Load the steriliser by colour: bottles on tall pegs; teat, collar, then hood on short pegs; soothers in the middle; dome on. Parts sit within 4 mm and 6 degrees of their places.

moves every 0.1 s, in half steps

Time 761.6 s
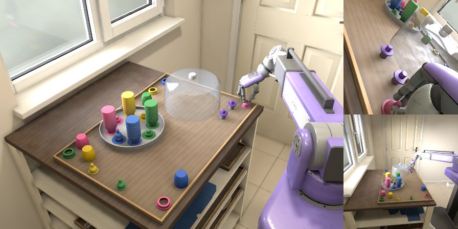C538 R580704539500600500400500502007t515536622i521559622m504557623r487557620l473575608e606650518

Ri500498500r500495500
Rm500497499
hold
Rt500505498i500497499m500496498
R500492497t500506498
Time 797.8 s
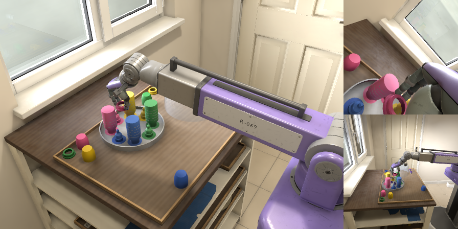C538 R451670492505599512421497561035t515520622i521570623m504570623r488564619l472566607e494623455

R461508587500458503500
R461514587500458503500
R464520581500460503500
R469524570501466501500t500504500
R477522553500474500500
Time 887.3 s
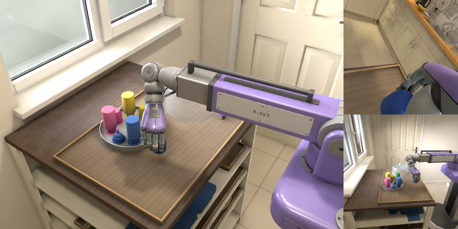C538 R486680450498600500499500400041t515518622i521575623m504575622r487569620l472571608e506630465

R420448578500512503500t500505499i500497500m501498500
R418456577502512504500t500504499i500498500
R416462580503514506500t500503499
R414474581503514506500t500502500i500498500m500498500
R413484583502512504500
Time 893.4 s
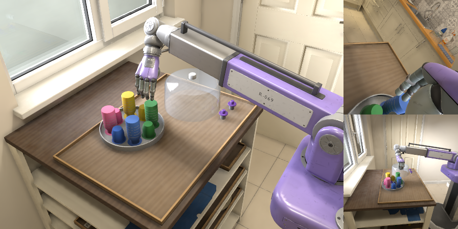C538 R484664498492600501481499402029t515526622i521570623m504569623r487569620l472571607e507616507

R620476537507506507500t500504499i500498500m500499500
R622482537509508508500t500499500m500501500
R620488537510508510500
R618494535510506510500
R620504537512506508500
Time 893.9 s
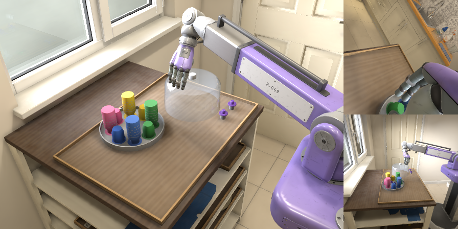C538 R512660507483598508476504403026t515527621i521568623m504569623r487569620l472571607e538613510

R620512537511506505500
R617524537510504504500
R613536536507502501500
R605554534504500498500
R593568530500496497500
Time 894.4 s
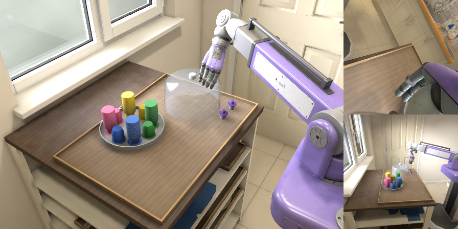C538 R539667516480597515472510404027t515527621i521568623m504569623r487569620l472571607e564618512

R577588527494494494500
R560600521490492493500
R537602516488490492500
R519590509487490493500
R507568504489494495500
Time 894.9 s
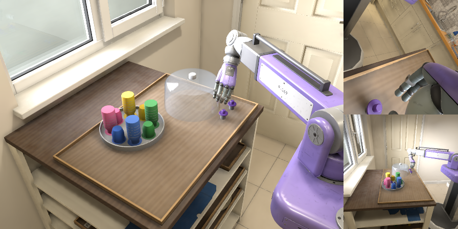C538 R553689520483598506480503402027t515527621i521568623m504569623r487569620l472571607e571638521

R503548500493496496500
R501524499
hold
hold
R500498500
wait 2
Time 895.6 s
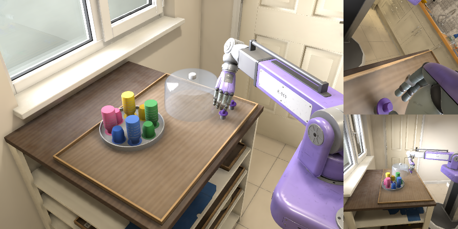C538 R553696520484599503481500402027t515527621i521568623m504569623r487569620l472571607e570644523

hold
R499500499
hold
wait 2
R501506499
R503514500
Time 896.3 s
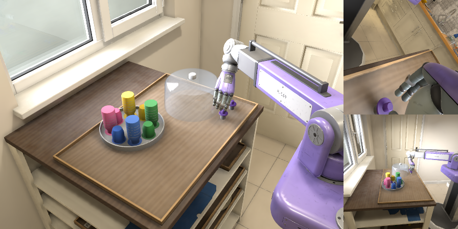C538 R553697520484599503481500402027t515527621i521568623m504569623r487569620l472571607e570644523

R503520500
R503522500
R501520499500502500500
R501516499
R501512499
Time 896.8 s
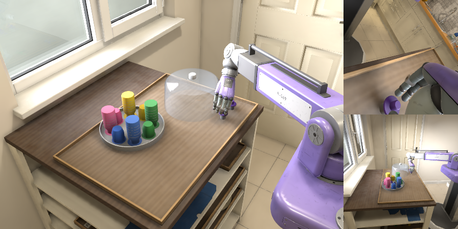C538 R553702520484599503480500402027t515527621i521568623m504569623r487569620l472571607e570648523

R501508499
R500504500
hold
Rt500502501i500497500m500496500r500496500l500495500
Rt500506501i500494500m500493500r500492500l500494500
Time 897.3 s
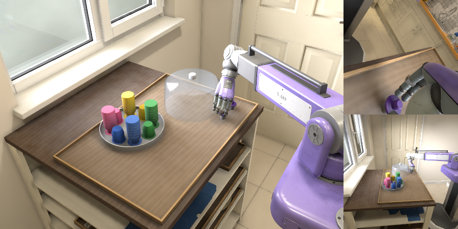C538 R553703520484599503480500402024t515527622i521567623m504567623r487568620l472569607e570649523

Rt500509500i500491499m500490500r500494500l500494500
Rt500505500i500495500m500495500r500494500l500495500
Rt500505500i500496500m500495500r500495500
Rt500499500l500496500
Rt500500499i499500500m500499500
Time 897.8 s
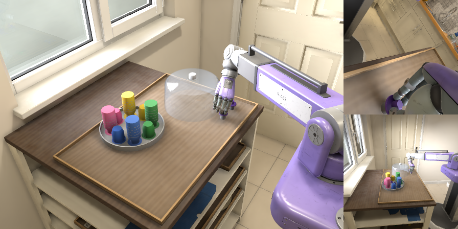C538 R553703520484599503480500402011t515533622i521560622m504559623r487559620l472561608e570649523

Rt501507497i500498499m500498499r500496500l500495500
Rt501511496i500496499
Rt501511497i500495499m500497499r500497500l500496500
Ri499494499m501496498
R501498499t501510497i499493498m501495498
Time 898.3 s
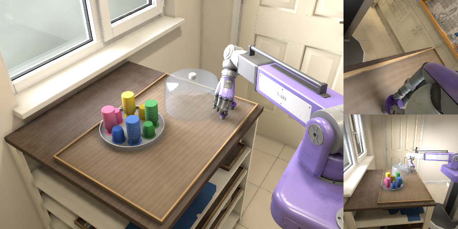C538 R553703520484599503480500402008t516536621i521560622m504559623r487555620l472556607e570649523

R501494499t500510497i500492498m501494498r500498500
R501490499i500493498
R500482500
R500474500
R500460500
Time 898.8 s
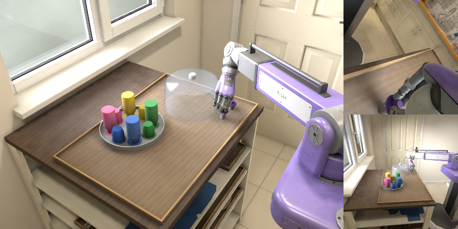C538 R553699520485599503480500402008t515536622i521559622m504559623r487553620l472556607e570647523

R501444499
R500426497507504501500
R500406497514508505500t501512496
R491392495520512508500t501514495i499493498m500494497
R479386493517512508500t502515494i499492498
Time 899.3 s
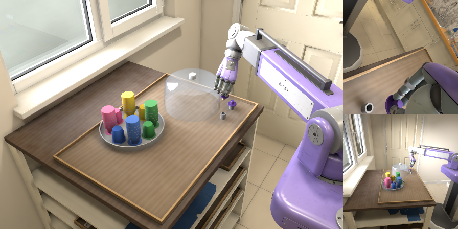C538 R552678520482597514475509404008t515536622i521559622m504559623r487553620l472556607e572629518

R456394491513512507500t502516494i499491498m500493497
R432406490504510504500
R409426491497510503500t501514494
R394448490492506500500t501512495i500493498m501494497
R384468489487504499500t501511496i500494499m501495498
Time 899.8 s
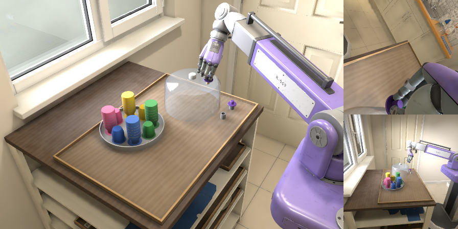C538 R533659518482597515468509406008t515536622i521558622m504558623r487553620l472556607e560612514

R377482487486502495500t501510497
R377494487487502496500i499495499m500495498
R377502487491504497500t501509497
R378510486494508500500i499496499
R379516487497510500500t501508497i500496499m500496498
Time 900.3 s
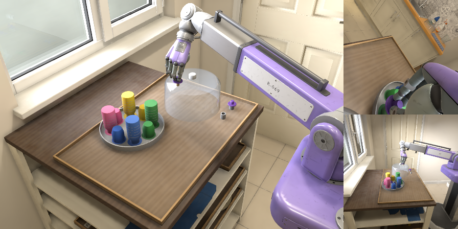C538 R503659514486599508464502407008t515535622i521559622m504558623r487553620l472556607e533612517

R381522486497510503500
R381524486497510503500
R381528486499512501500
R382530487499512501500t500510497
R388532487499510501500
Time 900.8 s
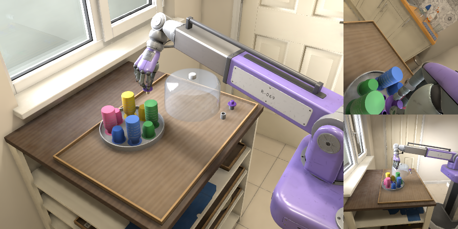C538 R474666511487599508456501410008t515535622i521559622m503558623r487553620l472556607e509617516

R399528487499508501500
R419524489499506501500
R439518491499506501500
R463512495
R483504498500502503500t500507498
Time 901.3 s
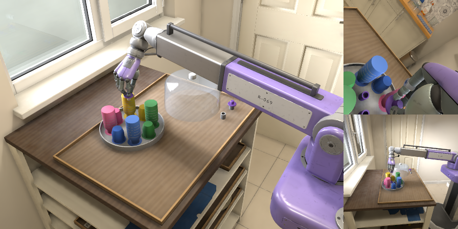C538 R458671509487599507452500412008t515535622i521559622m503559623r487553620l472556607e493622514

Rt500505498i500497499
Ri500498499
Rm501497499
Rt501508497i499496499m501496499
Rt501511497i499494499
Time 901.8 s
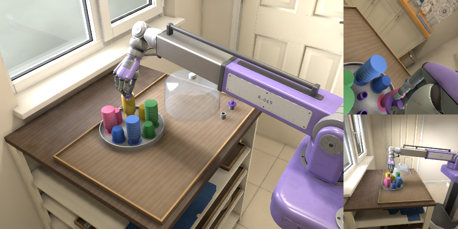C538 R457671509486599507452500412009t515535622i521559622m504559623r487553620l472556607e493622514

Rt501511496m500495498
R506496500t501511496i500493498
Rt501510496i500494498
Rt500508497i500495499
hold
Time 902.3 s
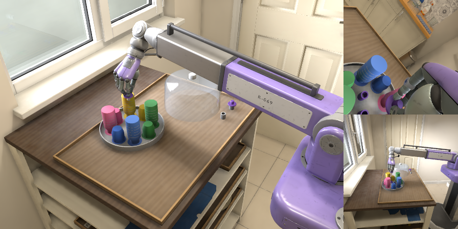C538 R458670509486599507452500412008t515536622i521559622m504559623r487553620l472556607e493622514

Rt501510497i499494499m501495498
R503500500
R503506500t501509497i499496499
R503520500t501508497
R500554500t500507497i500497499m500496498
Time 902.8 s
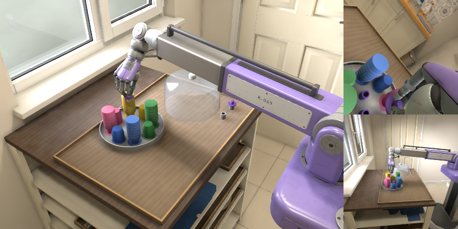C538 R458673509486599507452500412008t515535622i521558622m504558623r487553620l472556607e493623514

R500584500503500500500t500507498
R500592500t500507498i500498499
R503580500t501509497i500497499
R503562500t501510497i499495499
R503546500t501514495i499492498m500494498
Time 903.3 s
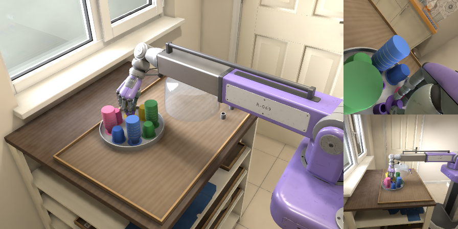C538 R458693509486599508452501412008t515536622i521559622m504559623r487553620l472556607e493640514

R503534500t501515494i499491497m501493497
R503526500t501516494i500490497m501492497l500499500
R503520500t500509497i500494499m501494498
R501514499t500510497
R501510499i499494498
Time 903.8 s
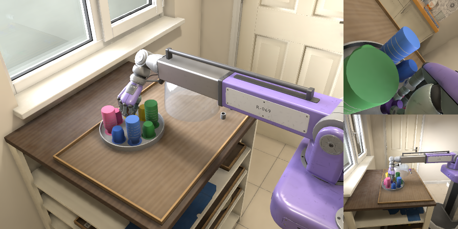C538 R458699509486599508452501412008t515535622i521558622m504558623r487553620l472555607e493646514

R501506499t500508497i499496499m500495498
R503502500t500503499i500499500m500499499
Rt500500499i500501500m500501500
Rt500499500r500501500l500501500
Ri500501500m500501500r500502500l500502500
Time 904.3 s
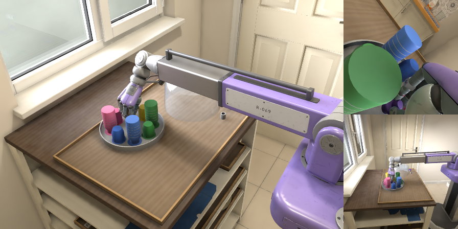C538 R458700509486599508452501412011t515534622i521560622m504560623r487553620l472555607e493647514

Rt500499500i500501500m500501500
Rt500497500i500503501m500503500r500504500l500504500
Rt500493500i500508501m500508500r500507500l501506500
Rt500494500i500507501r500510500l500508500
Rt500497500i500504500m500504499r501507499l500507500
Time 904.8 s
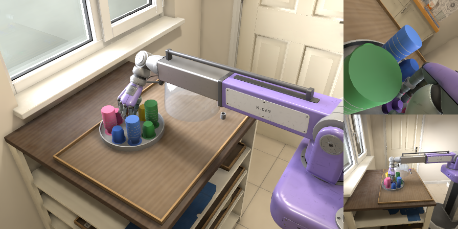C538 R458700509486599508452501412024t515528622i521567623m504567624r487563620l472563608e493647514

Rr500507500l501505500
Rr500504500l500505500
R503496500l500505500
R503484500
R501468499l499503500
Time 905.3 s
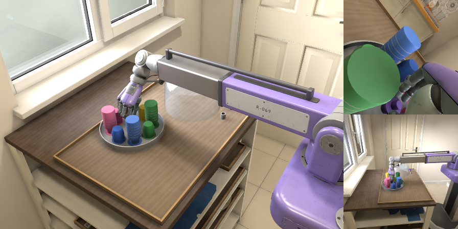C538 R458698509486599508452501412024t515528622i521567623m504567623r487568620l472570608e493646514

R501444499
R503426500
R509406503500502500500
R518398504499506499500t500498500i500502500m500502500r500502500l501501500
R546416510497520497500
